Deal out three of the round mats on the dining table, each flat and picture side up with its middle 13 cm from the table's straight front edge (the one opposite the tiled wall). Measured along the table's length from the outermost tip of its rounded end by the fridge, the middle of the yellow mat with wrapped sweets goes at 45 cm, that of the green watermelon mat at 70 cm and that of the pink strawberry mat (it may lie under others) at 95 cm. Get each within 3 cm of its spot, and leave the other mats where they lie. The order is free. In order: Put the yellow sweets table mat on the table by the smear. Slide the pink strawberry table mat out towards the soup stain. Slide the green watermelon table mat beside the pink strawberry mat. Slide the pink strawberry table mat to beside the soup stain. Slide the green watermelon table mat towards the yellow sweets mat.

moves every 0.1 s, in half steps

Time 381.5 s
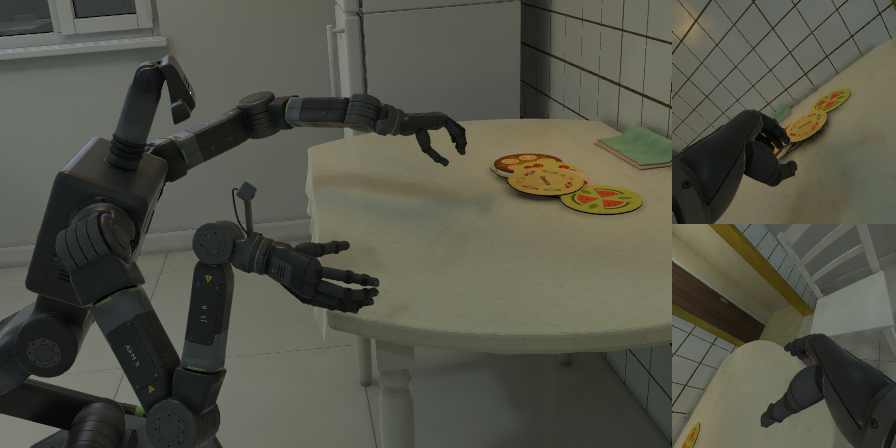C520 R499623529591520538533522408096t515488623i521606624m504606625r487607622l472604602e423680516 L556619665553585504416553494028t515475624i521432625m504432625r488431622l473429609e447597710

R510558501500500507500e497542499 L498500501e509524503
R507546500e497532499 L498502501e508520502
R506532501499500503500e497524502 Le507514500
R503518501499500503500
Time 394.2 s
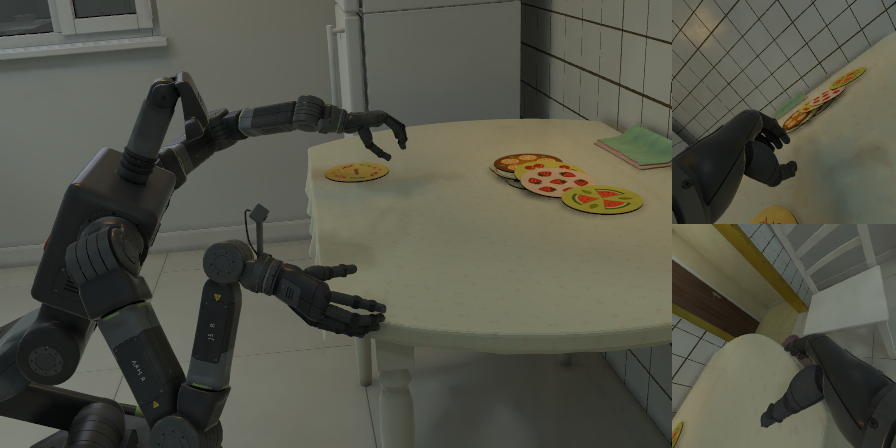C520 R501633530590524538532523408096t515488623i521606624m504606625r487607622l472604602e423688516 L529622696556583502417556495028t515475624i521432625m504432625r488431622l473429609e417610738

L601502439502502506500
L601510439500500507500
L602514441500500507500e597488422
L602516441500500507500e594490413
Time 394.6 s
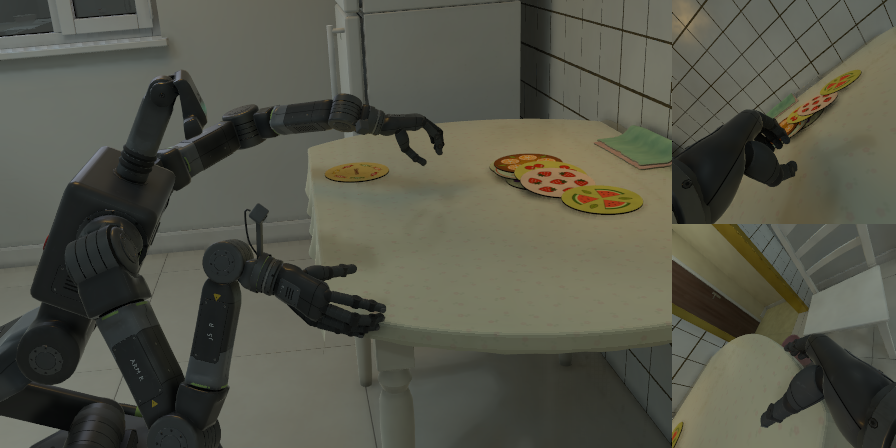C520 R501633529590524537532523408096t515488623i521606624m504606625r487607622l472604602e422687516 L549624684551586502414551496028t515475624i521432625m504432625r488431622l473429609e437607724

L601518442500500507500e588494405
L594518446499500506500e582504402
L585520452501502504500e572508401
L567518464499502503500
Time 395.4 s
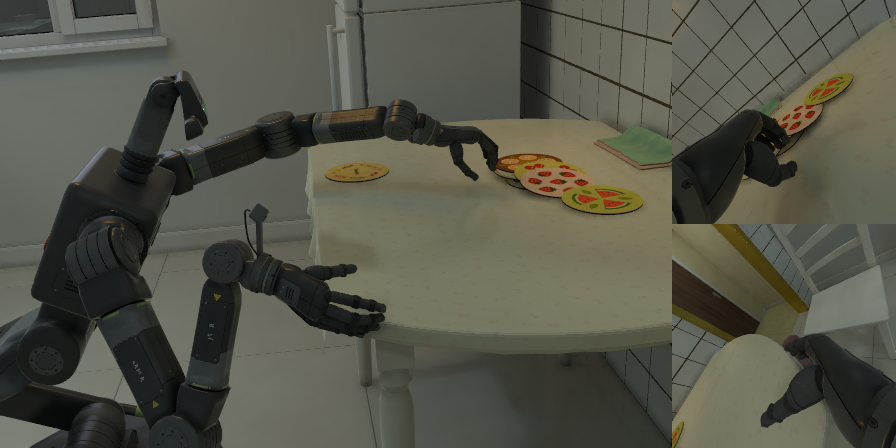C520 R501633529590524538532523408096t515488623i521606624m504606625r487607622l472604602e423687516 L574630669545589502411545497028t515475624i521432625m504432625r488431622l473429609e457607697

hold
hold
L497496499
Li500499501
Lt515495500i501488502m500495502r500499500
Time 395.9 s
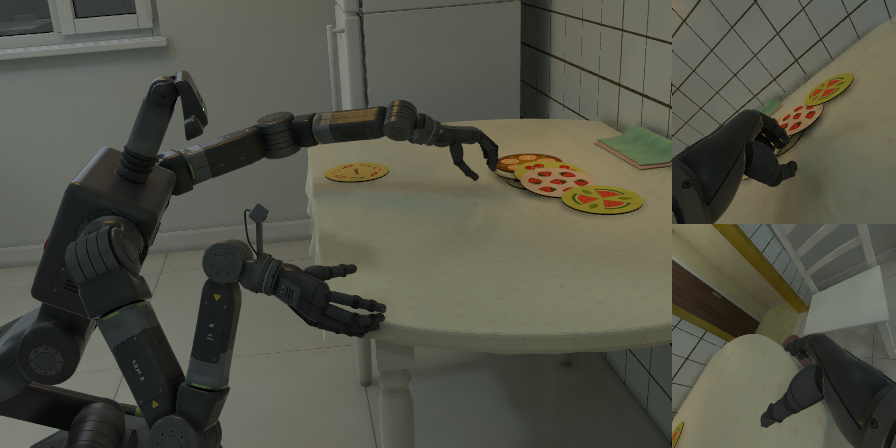C520 R501633529590524538532523408096t515488623i521606624m504606625r487607622l472604602e423687516 L574630670545589501411545497029t516475624i521431625m504432625r488431622l473429609e457607698

Lt539475492i502461497m500476504r499488502l498496500
Lt550456477i504439482m500442496r498466501l495485498
Lt536442461i504442473m501430482r496441488l490462488
Lt503440455i503467479m501446478r496443480l490458481
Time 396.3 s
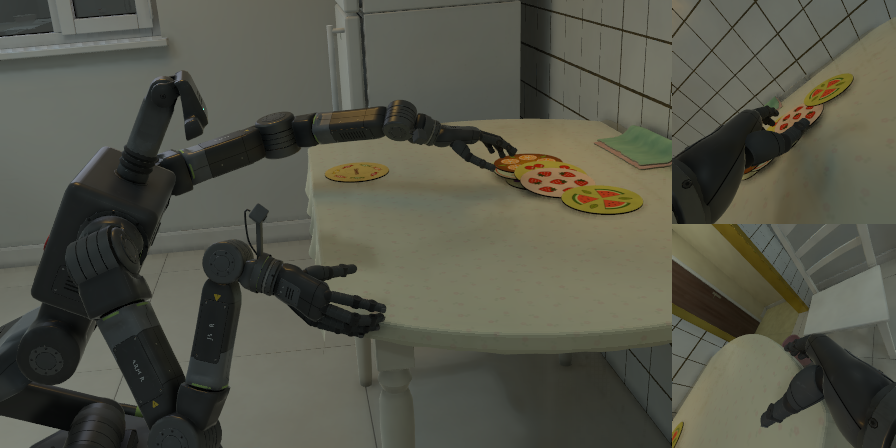C520 R501633529590524538532523408096t515488623i521606624m504606625r487607622l472604602e423687516 L574630669545589501411545497044t570426597i525367607m504367619r485385619l465403604e457607698

Lt487459469i502487489l494469482
Lt487481486i501493493m500490491r499486489
Lt492496499m500493493r500492492l499492492
L498500501t500500501r500493493
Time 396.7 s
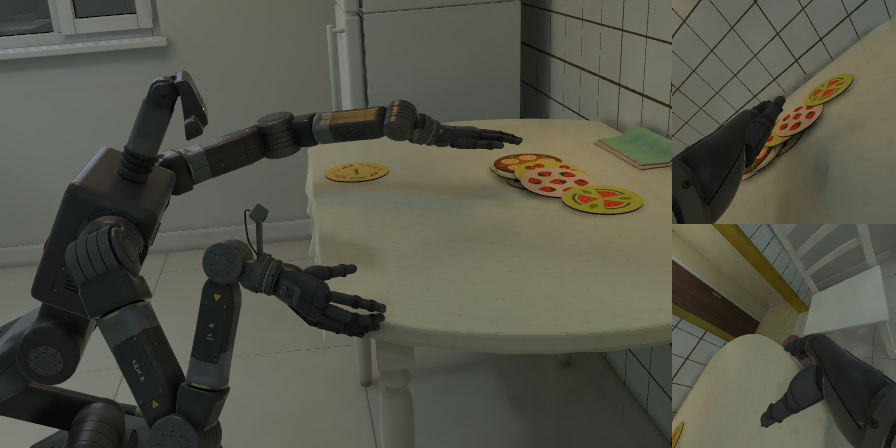C520 R501633529590524538532523408096t515488623i521606624m504606625r487607622l472604602e423687516 L574630669545589501411545497028t556396574i527357598m504349604r483359601l461379587e457607698

L504506502506500501500
L511514502511500502500t499500500l499499499
L523530502517500504500t501500500
L533544503522500505500t499499500
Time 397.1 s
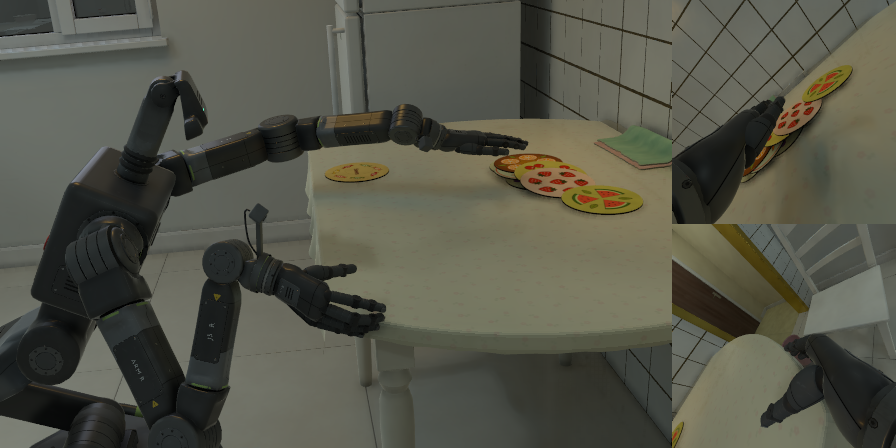C520 R500632529590524538532523408096t515488623i521606624m504606625r487607622l472604602e423687516 L578635670543590508410544500030t557397574i527357597m504347602r483355598l460377585e459608694

L535556503522498505500
L533558503518498502500
L523552502513500501500
L514540500
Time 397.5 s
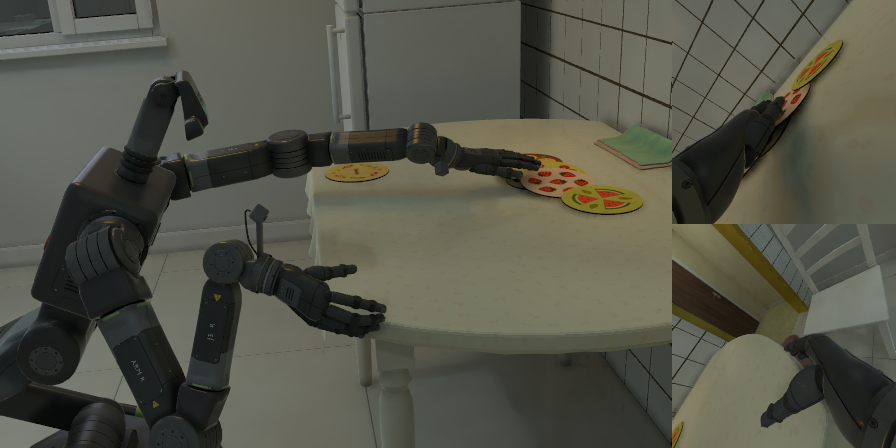C520 R501633529590524538532523408096t515488623i521606624m504606625r487607622l472604602e423687516 L584646671541589519409541505029t556396574i527357597m504347602r483355598l460377585e464614680

L508532502
L504528502
L501526502
L500524500
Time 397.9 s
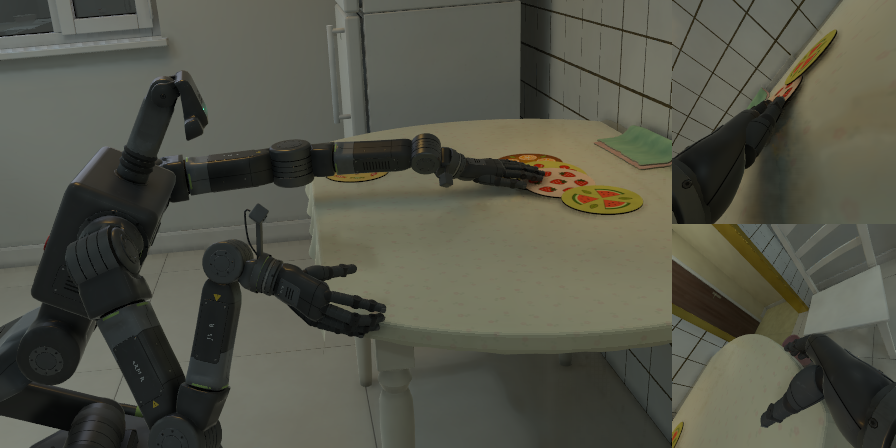C520 R501633529590524538532523408096t515488623i521606624m504606625r487607622l472604602e423687516 L586652671541589519409541505029t556396574i527357597m504347602r483355598l460377585e466618673

L497514499
hold
hold
L488502500499498503500
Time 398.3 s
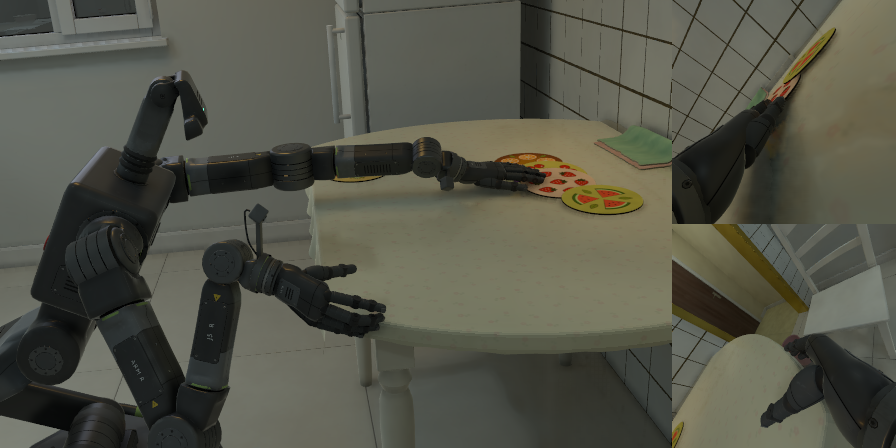C520 R500633529590524538532523408096t515488623i521606624m504606625r487607622l472604602e422687516 L587653671542589519409542505030t556396574i526355595m504346601r483355598l460377585e466620671

L486500500500498507500
L484500501499498510500
L483500499499498510500i501502502
L483502499499498510500i501503503r500499499e502496470
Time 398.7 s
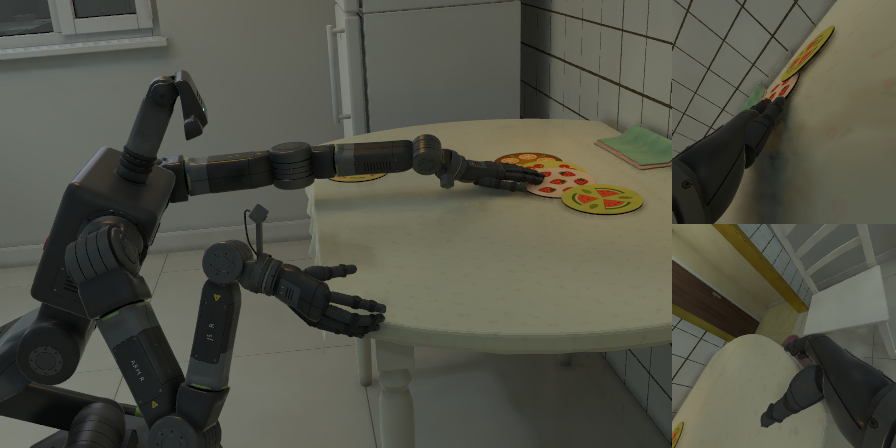C520 R500633529590524538532523408096t515488623i521606624m504606625r487607622l472604602e422687516 L585653671538591519407538503032t556396574i526354594m504344599r482354597l460377585e466619670

L484502501500498512500m501503503r500499499e501496461
L486502500i501504505m501504505e502498466
Le500502488
Lr500502502
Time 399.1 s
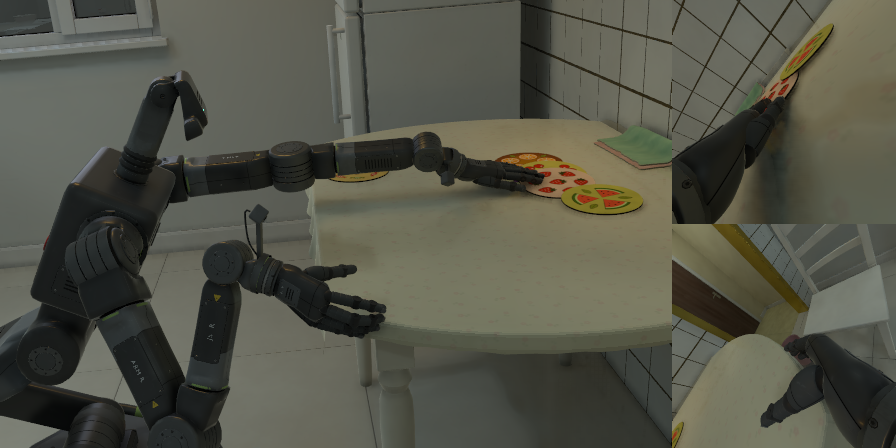C520 R501633529590523538533523408096t515488623i521606624m504606625r487607622l472604602e423687516 L584652670535592519406535503032t556396574i527354593m504344599r482353596l460377585e466618665

Li501506507m501506507r499500500
Li501507507
Li501507508r500501501
L488510500m501506507r501500500e499500527
L484516498m501506507e498498552
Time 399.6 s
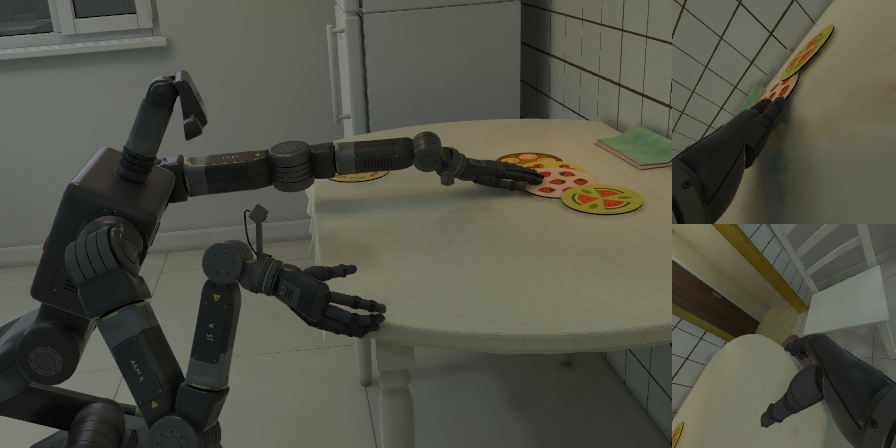C520 R500633529590524538532523408096t515488623i521606624m504606625r487607622l472604602e423687516 L584652670536592519407536503031t556396574i527355595m504345600r482354597l460377585e466618666

L476522496i501507507m501507507r500501500e493494566
L468522492i501508509m501507507r500501501e490488566
L463522491r499500500
L460522490501502509500m502508509r500501501
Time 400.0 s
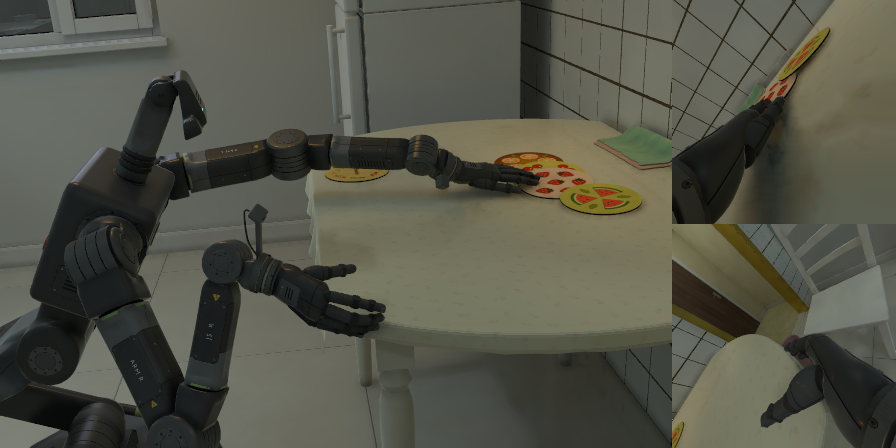C520 R500633529590524538532523408096t515488623i521606624m504606625r487607622l472604602e422688516 L581653669537591519407537503032t556396574i526354593m504344598r482354596l460377585e464614680

L460520490i501510511m502508509r500502502
L460518490500502512500
L463518491i502511511m502509510r501502503
L464518492i502511512m502510511
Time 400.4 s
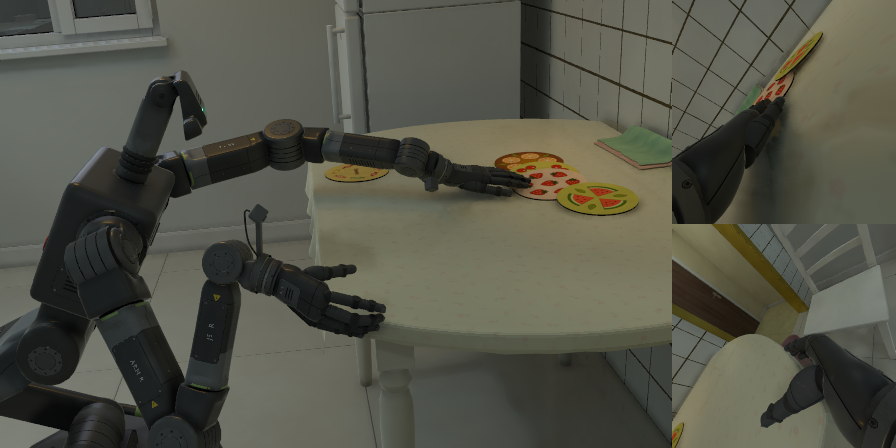C520 R500633529590523538533523408096t515488623i521606624m504606625r487607622l472604602e423688516 L575653666536591518407536504032t556396574i526354594m504344599r482354596l460377585e462611688

L470518494i502512512
Li502512512m502511511r500502502
Lm503511511r500502502
Lm503511511
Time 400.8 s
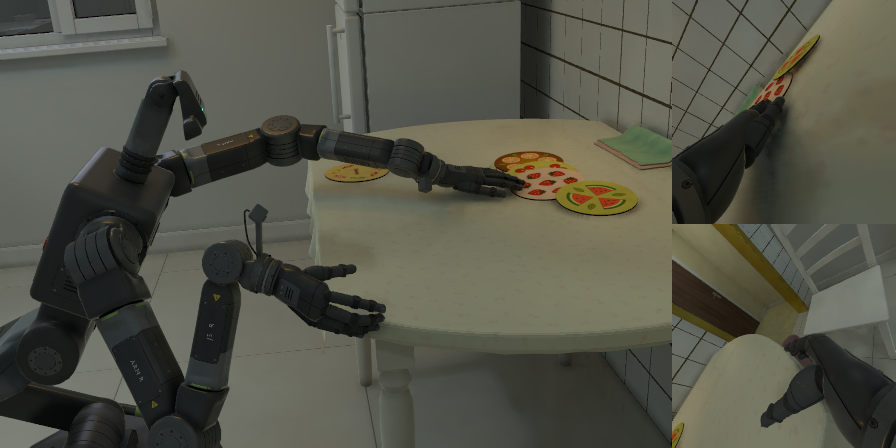C520 R500633529590523538532523408096t515488623i521606624m504606625r487607622l472604602e423688516 L573653665537591518407537504030t556396574i527356596m504346601r483356599l460377585e461609691

Li502511511m503510511r500501500
hold
L492518503r500500499
L492504503r500499499
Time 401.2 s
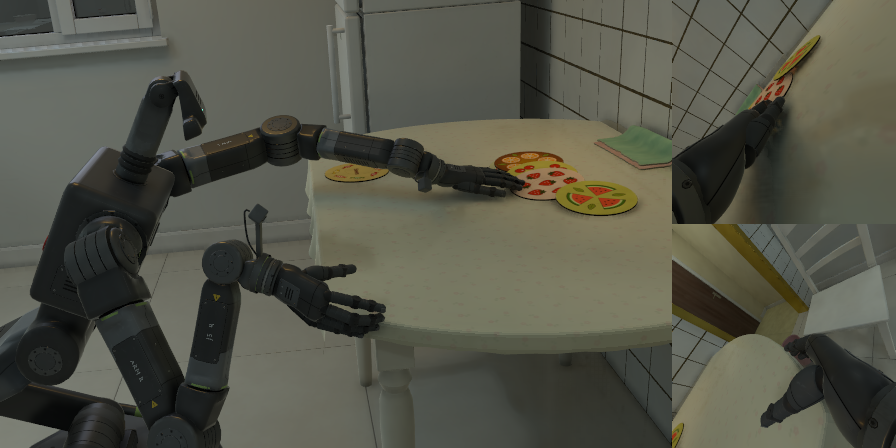C520 R500633529590523538532523408096t515488623i521606624m504606625r487607622l472604602e423688516 L573653665537591518407537504030t556396574i527357597m504346602r483357598l460377585e461609691

L494490502
L498474494500502512500m502509509
L506466480498504511500i500508507m501509508
L517468456497508509500i500507506m501505504
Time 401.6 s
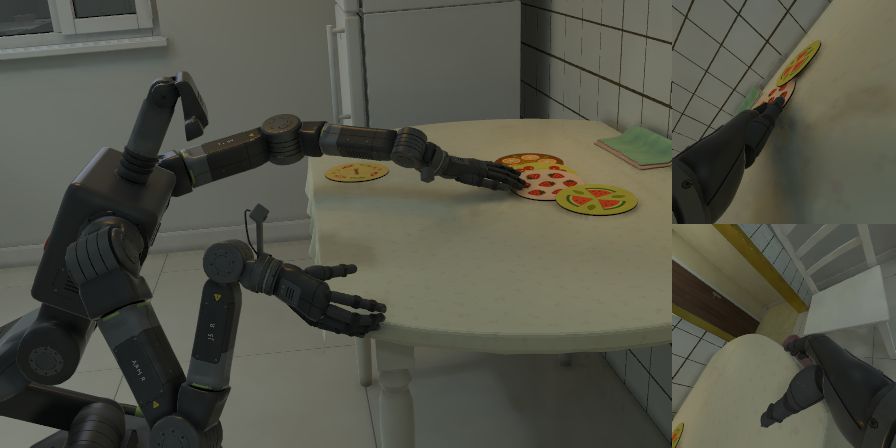C520 R501633529590524538532523408096t515488623i521606624m504606625r487607622l472604602e423688516 L574648663533593517406532505020t556396574i528366606m506356611r483356597l460377585e461608689

L527478435495510508500i500503503m500501500
L530496428494510506500i499494495m499494495
L525514436495508503500i499490490m498491492
L516528459497506502500i499490490m499492492
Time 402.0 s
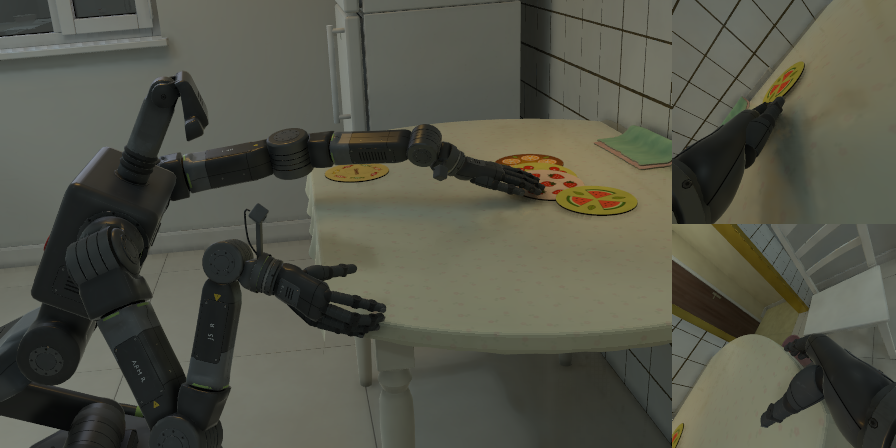C520 R501632529590523537532523408096t515488623i521606624m504606625r487607622l472604602e423687516 L580648650530595511405529510026t556396574i527360601m505349605r483356597l460377585e465612670

L506536484m499496495
L502538499
L498534504
L494524502
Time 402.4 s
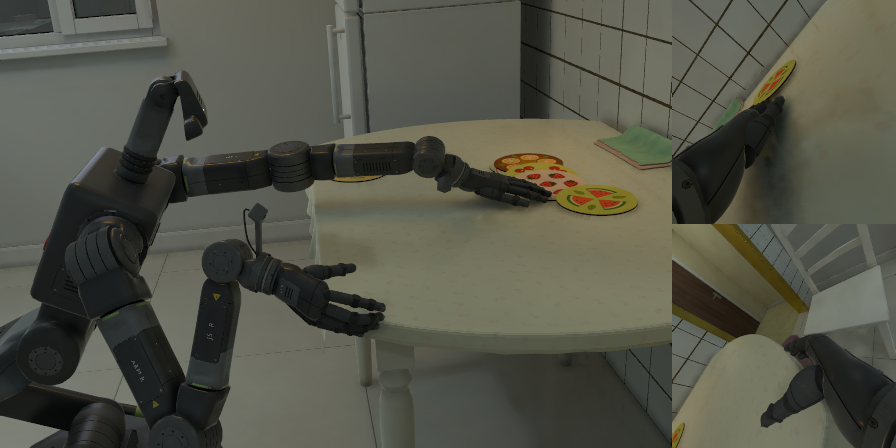C520 R500632529590523538533523408096t515488623i521606624m504606625r487607622l472604602e423687516 L581654648531594511405530511031t556396574i527356596m504344598r482354596l460377585e466617661

hold
L485512503r500501502
L474512505i501501501m501504505e497484562
R499498503 L466512506i501501501r501502503
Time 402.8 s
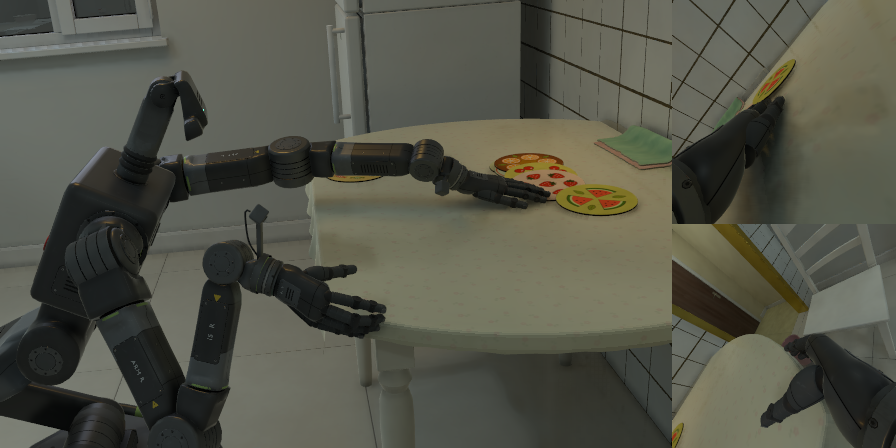C520 R501633529590524538532523408096t515488623i521606624m504606625r487607622l472604602e423687516 L580654648532594511406531511033t556396574i526354594m504342597r482352594l460377585e466616667

L461510506m501505507r501503504
L461510506i501503503m501506508r501505506
L464510507i501504504m501507508
L466510506m501507509r501506506
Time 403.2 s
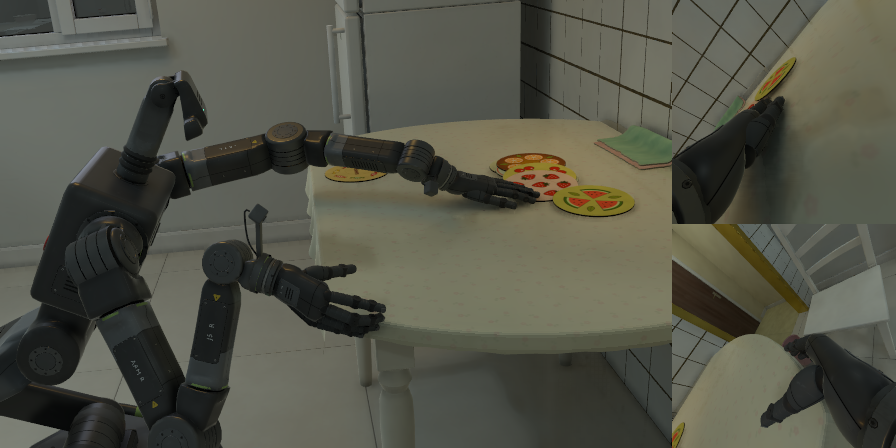C520 R500633529590523538533523408096t515488623i521606624m504606625r487607622l472604602e423687516 L574654649533594511406532511032t556396574i527356595m504343598r482353595l460377585e464611679

L466512506m501507508r501505505
L466512506i500503504m501510510r501505506
L466514506m501510511
L467514505i500504504r501505506
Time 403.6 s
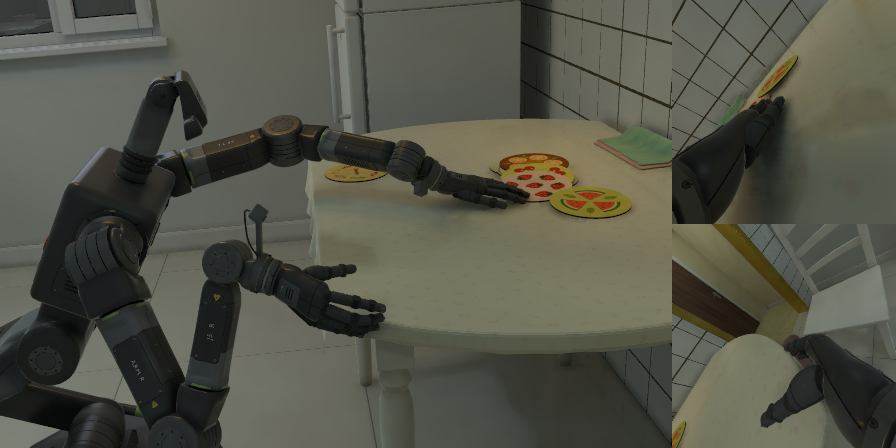C520 R500633529590523538533523408096t515488623i521606624m504606625r487607622l472604602e423687516 L569654649533594511406532511031t556396574i527356596m504344599r482354596l460377585e462608686

L468514506i500503504
L477514505m501511511
Li500503504m501511511
Lm501511511r501505505
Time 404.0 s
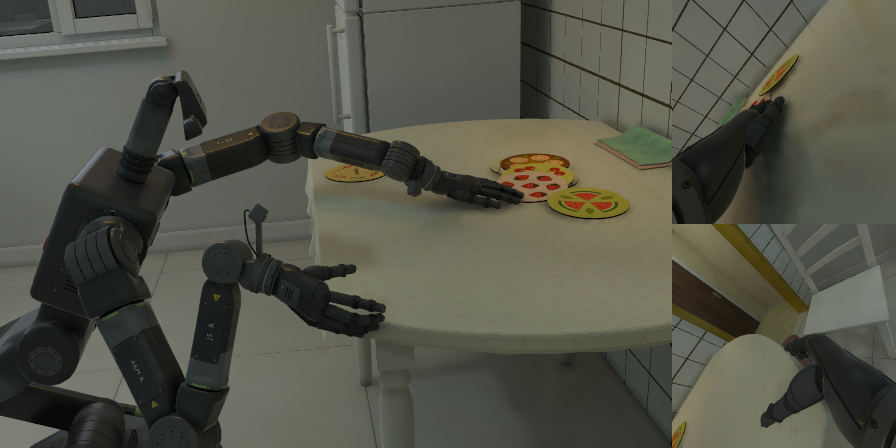C520 R500633529590523538532523408096t515488623i521606624m504606625r487607622l472604602e423687516 L567654649533594511406532511030t556396574i527357597m504345600r482355598l460377585e461607689

Li500502502m501511511
Lr502504505
L492508503m501511512
L494494502i499503503
L497476502m501512512
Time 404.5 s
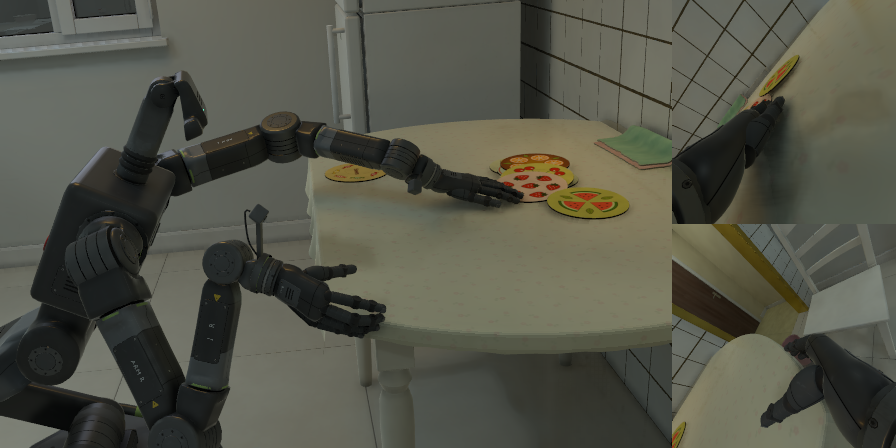C520 R501633529590524538532523408096t515488623i521606624m504606625r487607622l472604602e423688516 L567652649532594511406531511028t556396574i527359599m505348603r483357600l460377585e461607689

L498460504499498506500i499500500r501505505e502478484
L506454520497496499500i500498498r500499499e498482494
L517456548496490491500i501497497m500507506r499496496e496490505
L530468576495486484500m499494495r499495495
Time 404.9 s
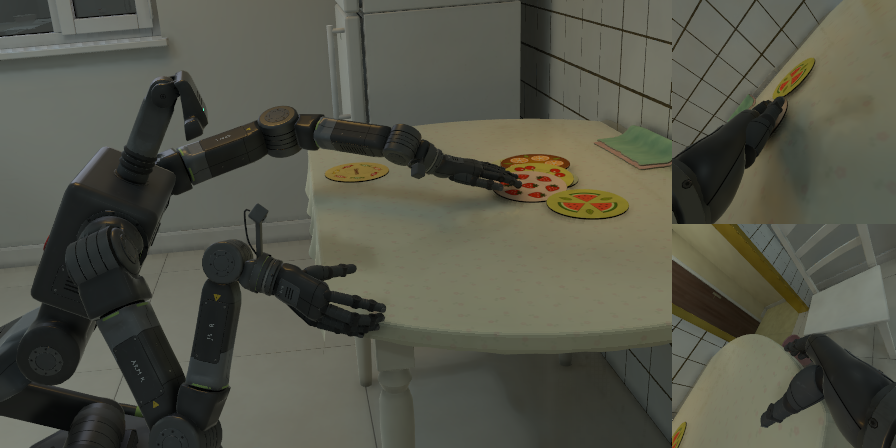C520 R500632529590523538533523408096t515488623i521606624m504606625r487607622l472604602e423687516 L570645655534593511406534506023t556396574i527357597m505359613r483357600l460377585e460603689

L537478590491484479500m499491491r499497496
L540480595490484478500m499490491r499497496
L542478594492484477500m500494494r499498497
L543472589492484477500r499499498
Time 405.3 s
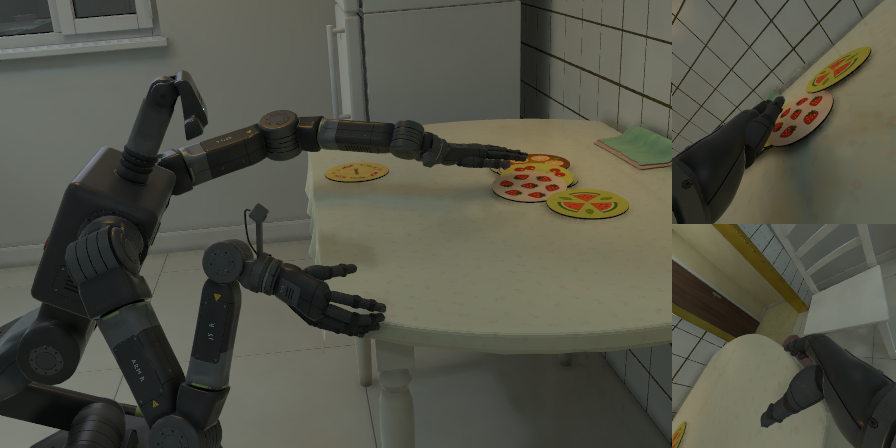C520 R500632529590524538532523408096t515488623i521606624m504606625r487607622l472604602e423687516 L579640673547588510412547494029t556396574i527356597m504347603r482356599l460377585e459606693

L543472584493484478500r500499498
L536474570492486481500r500499498
L527480552496490486500
L515486531498494489500
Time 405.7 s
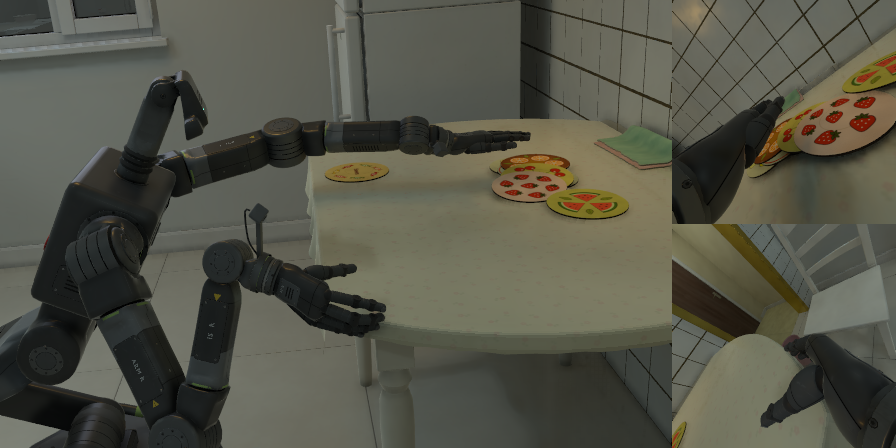C520 R500632529590524538532523408096t515488623i521606624m504606625r487607622l472604602e423687516 L586636686555583510419556485030t556396574i527356597m505347602r483358601l460377585e461610690

L504494514
L499498506
hold
hold
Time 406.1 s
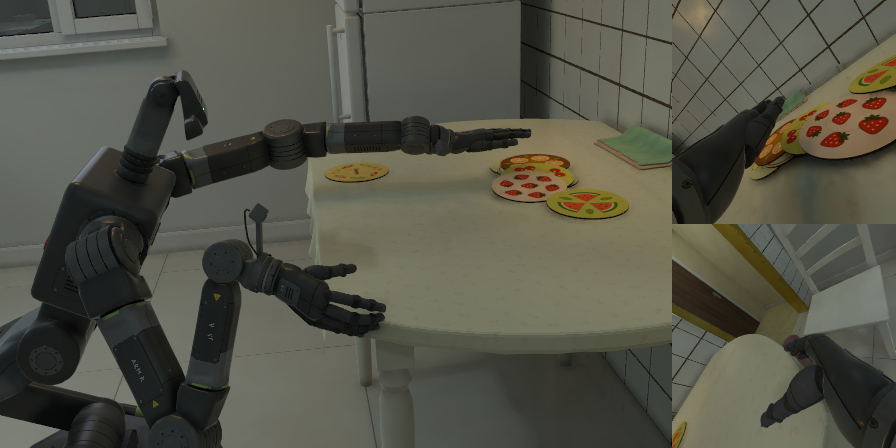C520 R500632529590524538532523408096t515488623i521606624m504606625r487607622l472604602e423687516 L587635687556582511420557484030t556396574i527356597m505347602r483358601l460377585e461611689

Lr500499499
Lt500502503i500505505m500507507
Lt498509510i501514514m500549525r501528517l501509508
Lt493516516i502521518m500599506r505581513l507546520
Lt484520516i502523517m501602458r507602474l515580498
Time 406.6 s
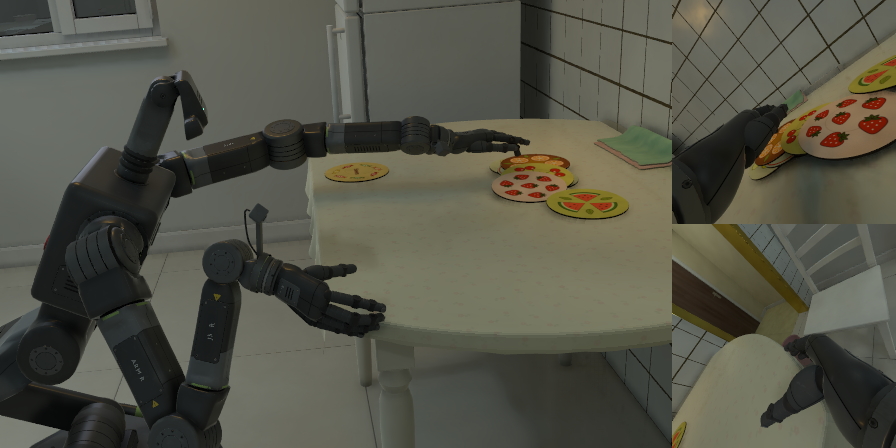C520 R500633529590524538532523408096t515488623i521606624m504606625r487607622l472604602e422687516 L587635687556582511420557484000t551407587i529373612m504422623r486413621l463405603e461611689

Lt480518512m501563438r506573440l516573463
L494498499t485510505i500511506l517538451
Lt492503499i500508503l508507471
Lt498502500m500500496r500499494l499500490
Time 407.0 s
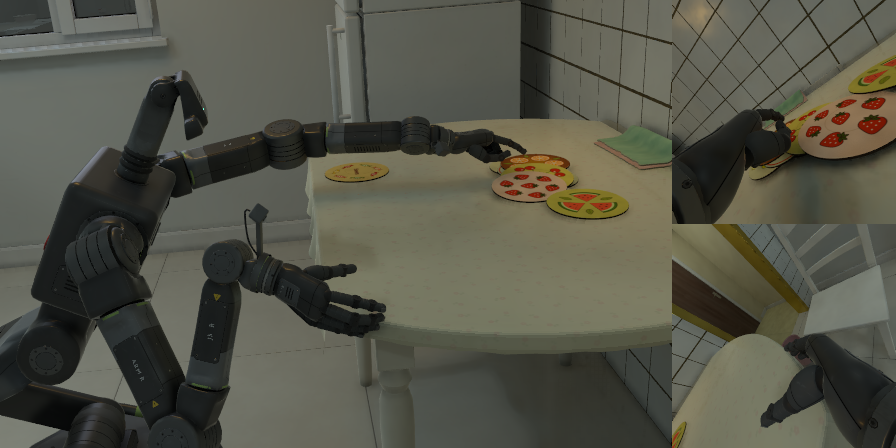C520 R500633529590524538532523408096t515488623i521606624m504606625r487607622l472604602e422687516 L587635687556582511420557484000t533419594i529388621m505460565r490463560l479463558e461611689

L496500501t500502501i500503501
L499506503499498506500r500499499l500500498
L503516505498500508500t500502500l501499498
L505526504498500508500
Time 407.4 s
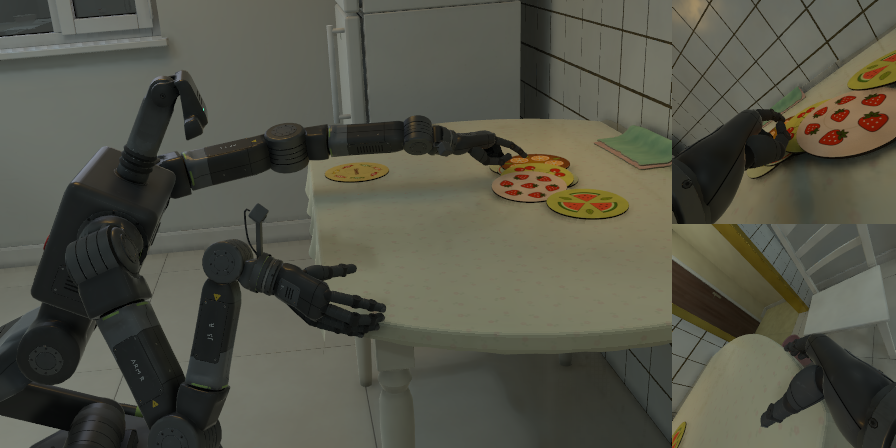C520 R500633529590524538532523408096t515488623i521606624m504606625r487607622l472604602e422687516 L588637687553584510418554484000t533422595i529390621m505460564r490462559l478463555e463612685

L504532507499500506500
L501532504
L496526501
L493512490
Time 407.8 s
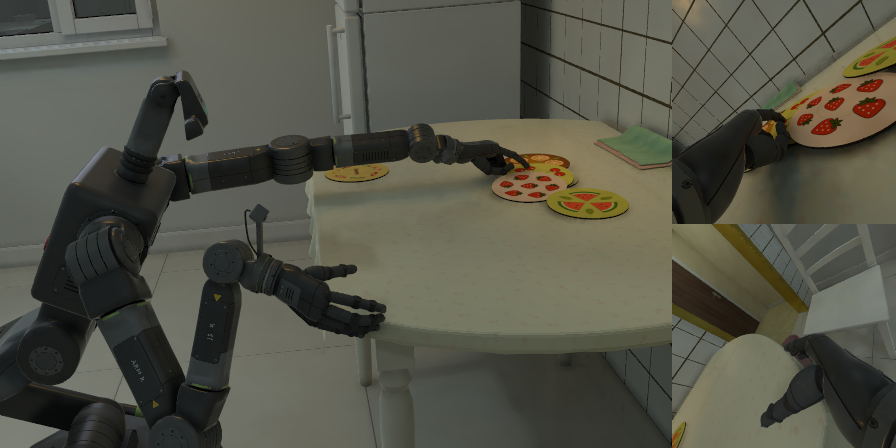C520 R501633529590524538532523408096t515488623i521606624m504606625r487607622l472604602e422687516 L589643688552585510417553484000t533422594i529390621m505460564r490462559l478462554e465617677

L492504481500502500500
L491502472501504502500t500500501
L492502469499504503500
L493502467
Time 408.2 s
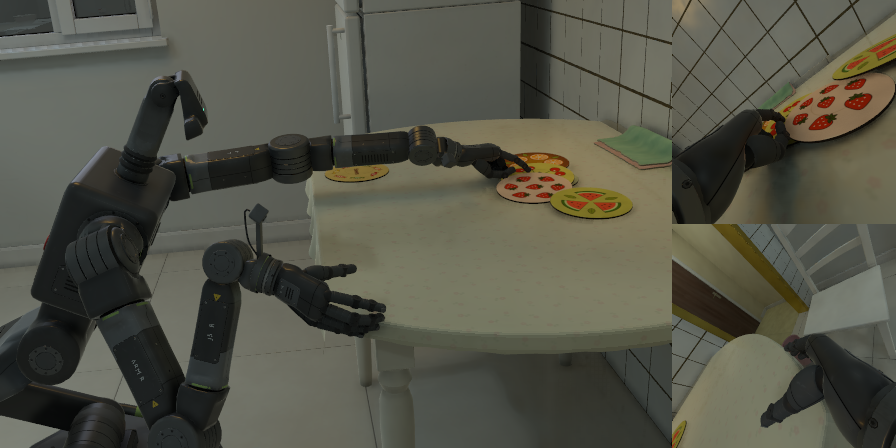C520 R500633529590524538532523408096t515488623i521606624m504606625r487607622l472604602e422687516 L589644683551586509416552485000t533422594i529390621m505460564r490462559l478462554e465617678

L492500465499504503500
L490500466
L491500468499504503500
L492500469
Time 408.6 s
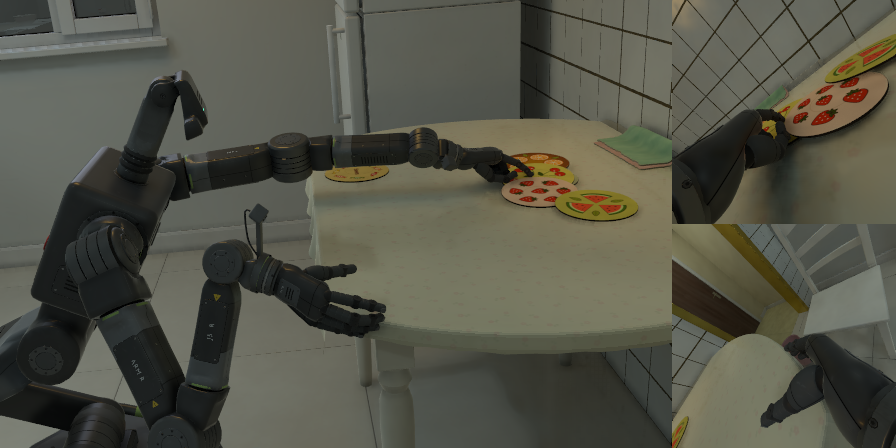C520 R500633529590524538532523408096t515488623i521606624m504606625r487607622l472604602e422687516 L588645676550586507415550487000t533422594i529390621m505460564r490462559l478462554e465616678

L493500474
L492500484500502500500t500501501
hold
hold
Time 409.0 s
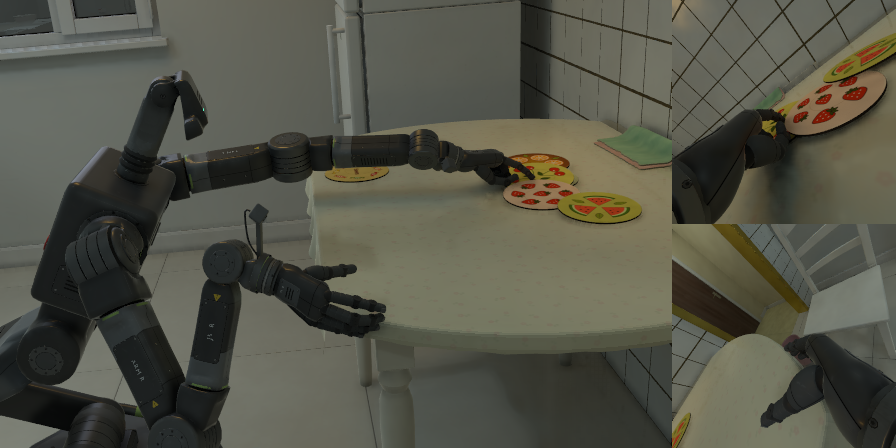C520 R500633529590524538532523408096t515488623i521606624m504606625r487607622l472604602e422687516 L588645673550587507414550488000t533422594i529390621m505460564r490462559l478462554e465616678

L496498501
Li500501500
hold
hold
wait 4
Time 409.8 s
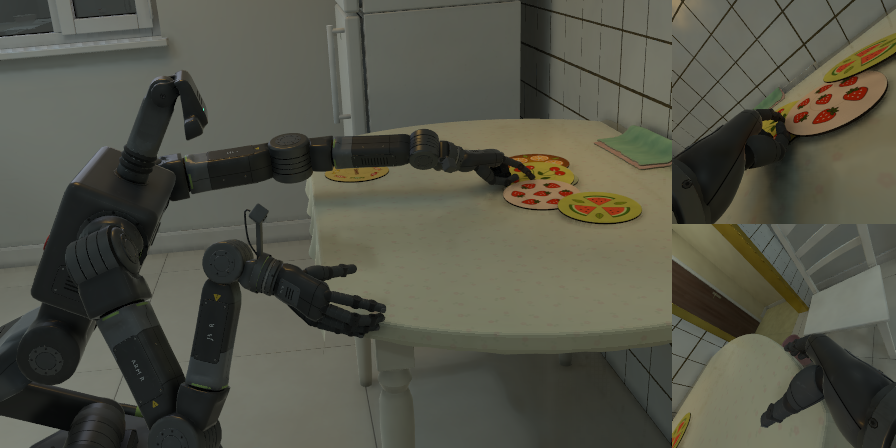C520 R500633529590524538532523408096t515488623i521606624m504606625r487607622l472604602e422687516 L588645673550587507414550488000t533422595i529390621m505460564r490462559l478462554e465616677

Le501512494
Li500500501
Le501520494
hold
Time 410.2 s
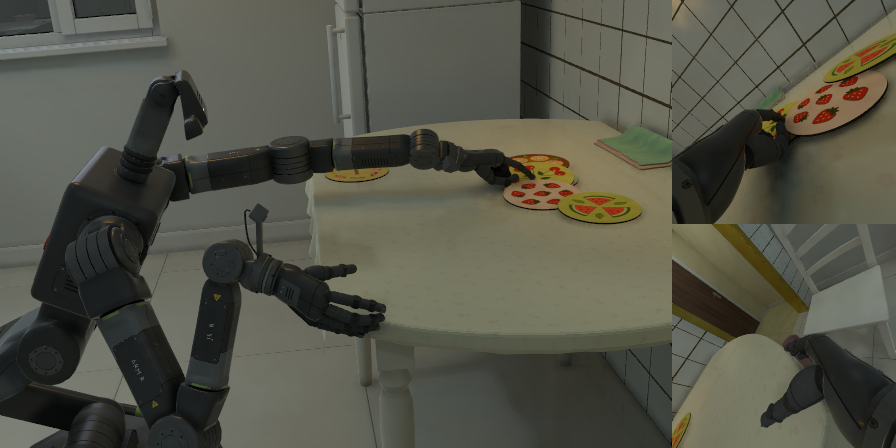C520 R500633529590524538532523408096t515488623i521606624m504606625r487607622l472604602e422687516 L588645673550587507414550488000t533422595i529390622m505460564r490462559l478462554e465618677

Le502522492
Li500499499
Li500500499e502520489
Li500499499
